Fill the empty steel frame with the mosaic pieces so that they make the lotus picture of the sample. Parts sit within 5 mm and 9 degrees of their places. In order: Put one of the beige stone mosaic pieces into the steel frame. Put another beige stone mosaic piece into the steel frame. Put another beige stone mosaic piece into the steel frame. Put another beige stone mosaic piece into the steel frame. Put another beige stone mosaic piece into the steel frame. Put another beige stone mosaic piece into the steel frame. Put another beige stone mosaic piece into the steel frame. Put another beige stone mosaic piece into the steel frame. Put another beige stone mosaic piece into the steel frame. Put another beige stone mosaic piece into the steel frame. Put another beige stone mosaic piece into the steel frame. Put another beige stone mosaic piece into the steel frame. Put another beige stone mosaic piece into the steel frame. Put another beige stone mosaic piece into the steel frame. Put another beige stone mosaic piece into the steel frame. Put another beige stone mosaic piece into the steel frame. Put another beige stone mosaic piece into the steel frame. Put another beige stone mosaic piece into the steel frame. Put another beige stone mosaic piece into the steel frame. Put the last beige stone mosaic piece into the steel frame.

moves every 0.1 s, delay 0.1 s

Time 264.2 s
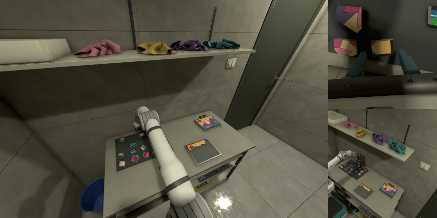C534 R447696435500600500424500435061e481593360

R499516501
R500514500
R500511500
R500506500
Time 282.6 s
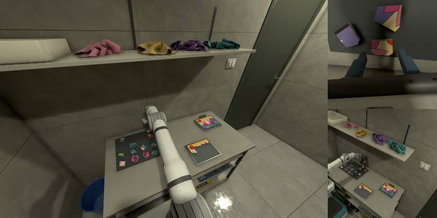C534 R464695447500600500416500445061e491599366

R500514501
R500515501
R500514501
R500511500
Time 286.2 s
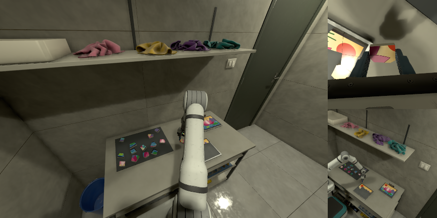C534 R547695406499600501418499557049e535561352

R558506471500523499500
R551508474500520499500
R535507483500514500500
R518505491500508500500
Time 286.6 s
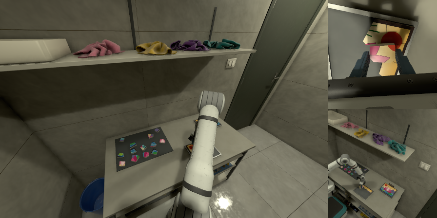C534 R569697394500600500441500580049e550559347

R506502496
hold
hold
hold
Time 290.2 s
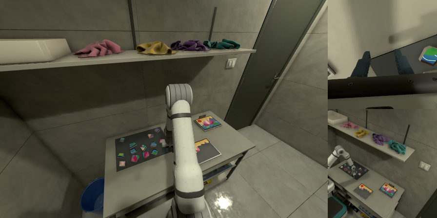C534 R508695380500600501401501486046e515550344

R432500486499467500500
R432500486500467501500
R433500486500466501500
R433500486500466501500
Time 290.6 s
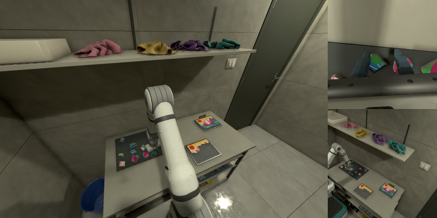C534 R479695374500600500420501441046e496550339

R432500486500466501500
R432500486500467500500
R432500486500467500500
R433500486499467501500
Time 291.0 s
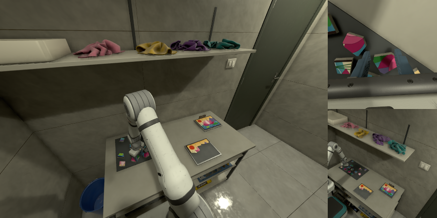C534 R450695368501600501458501409046e479553333

R438500487499469501500
R446501489500472501500
R463500492500481501500
R480500496500490500500
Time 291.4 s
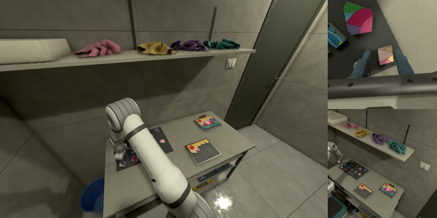C534 R426695363500600500501500400046e465558327

R492500499
R498500500500499501500
hold
hold
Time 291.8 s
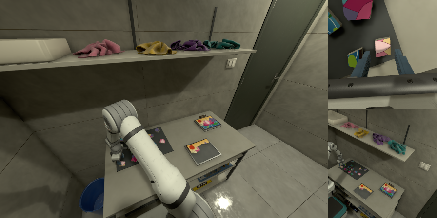C534 R422695362500600500507500400046e462560326

R500504499500501500500
R500509499
R500513500500501500500
R500515500500501500500
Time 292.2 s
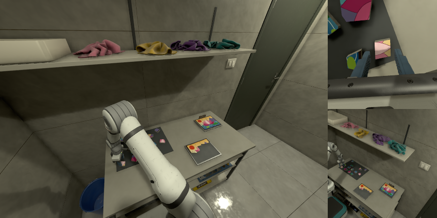C534 R422698362500600500506500400046e462561327

R500513500
R500510500
R500505500
hold
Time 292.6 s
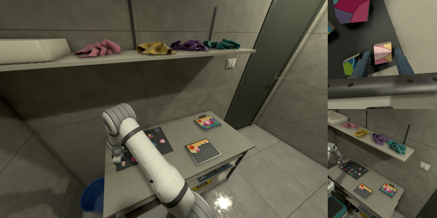C534 R422703362500600500505500400046e460564328

R500501500
R500500500500500500484
R500500500
hold
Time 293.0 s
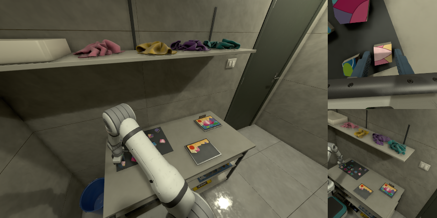C534 R422703362500600500505500400044e459565328

hold
R500500500500500500493
hold
hold
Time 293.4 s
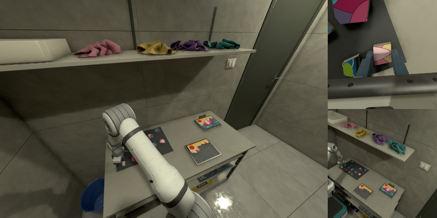C534 R422703362500600500505500400034e459565329

hold
R500497500
R501492500500501500500
R507485501500504500500
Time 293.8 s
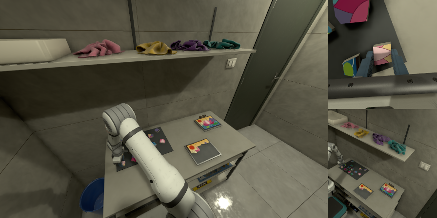C534 R423702362500600500505500400034e460565328

R516480503500508500500
R533482507500517500500
R550489512500525500500
R561495514500531500500
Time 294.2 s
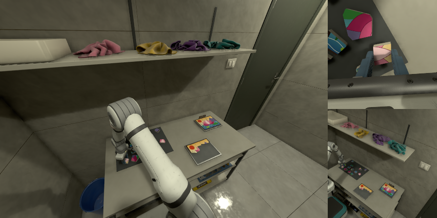C534 R433695364500600500486500401034e466558328

R565498515500534499500
R567500515500534499500
R567500515500534500500
R567500514500535500500
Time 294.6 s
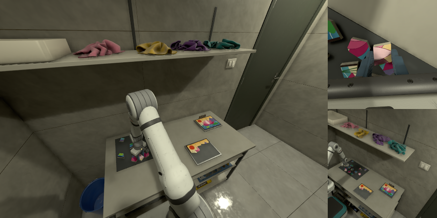C534 R460695370500600500441500419034e480552334

R567500514500535499500
R567500515500534499500
R567500516500534500500
R568500515500535500500
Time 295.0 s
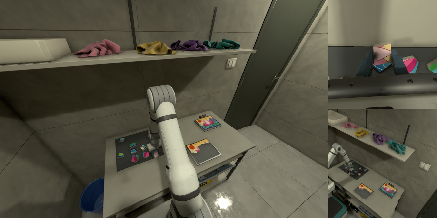C534 R489695376500600500409500459034e498550340

R568500515500535499500
R567500515500534499500
R567500516500534499500
R568499516500534499500
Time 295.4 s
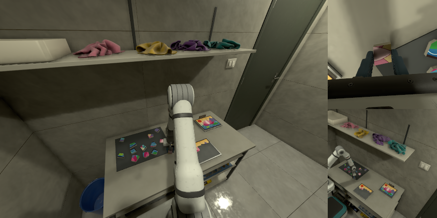C534 R517695383500600500400500509034e517550344

R568499515500534499500
R567500515500535499500
R567500516500535499500
R567501516500534500500
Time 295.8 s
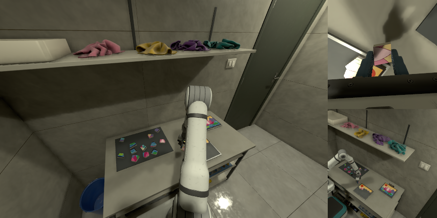C534 R546695389500600500418500557034e535553346

R567502515500534500500
R562506514500532499500
R554508513500528499500
R537506509500519499500
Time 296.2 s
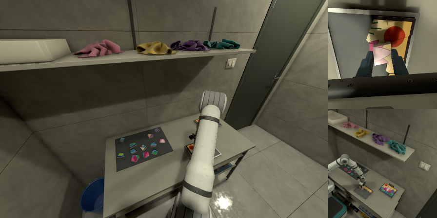C534 R573697395500600500454500589034e551559346

R521504505501510499500
R507501502501504499500
R502500501500501500500
hold
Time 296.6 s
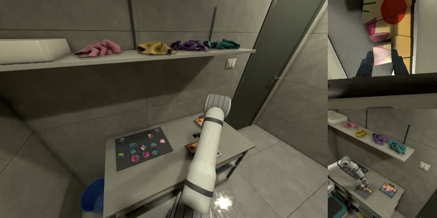C534 R581698397501600500468500595034e557563347

hold
hold
R499501499
R499502500
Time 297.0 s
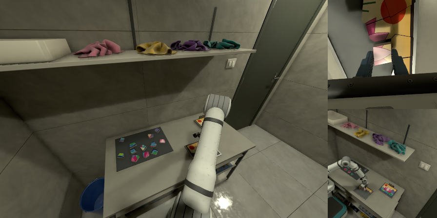C534 R581698397500600500467500595034e557563347

R500503500
R500505500
R499505500
R498505501500499500500
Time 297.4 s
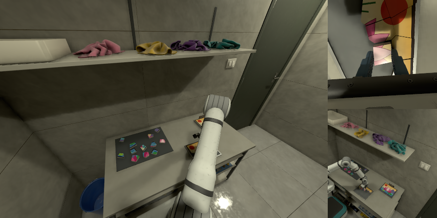C534 R581700397500600500467500595034e557564348

R498504501
R499503500
R500501500
R500501500500500500510
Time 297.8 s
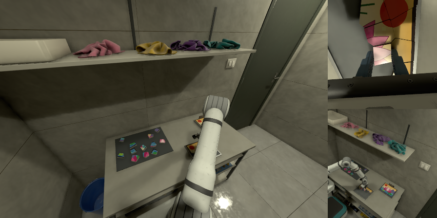C534 R580702397500600500466500594034e557566349

R500501500500500500507
hold
hold
hold
